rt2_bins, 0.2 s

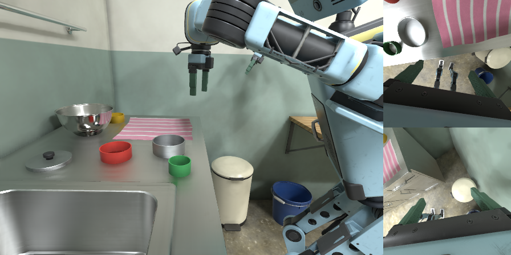R 436 -600 1145, 43 27 -86, 18 -96 -21, 110. L 508 97 1100, 0 1 -100, 1 -100 -1, 110. Base. Camera 251 797 1205, 35 -88 -32, -92 -38 3

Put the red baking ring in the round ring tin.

0 139 139 125 131 117 143 0 128 128 128 128 128 128 0 128 128 128
